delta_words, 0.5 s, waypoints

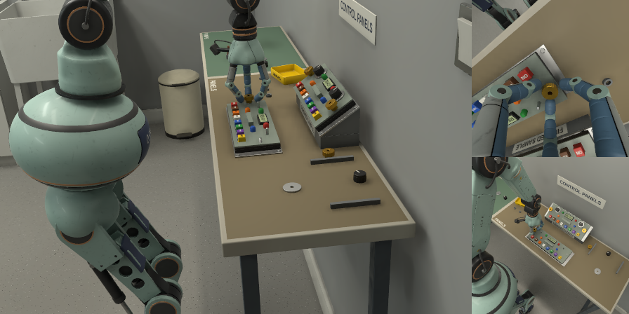R -2 501 1403, 0 100 0, 85 0 52, 31, tips 0 -24 146, 21 12 147, -21 12 146. Base. Camera 542, -3 43 90, 100 7 0

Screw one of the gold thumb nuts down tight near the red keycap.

R right 0 ccw 64 close 1t500500500i500499500m500500500 B500500500
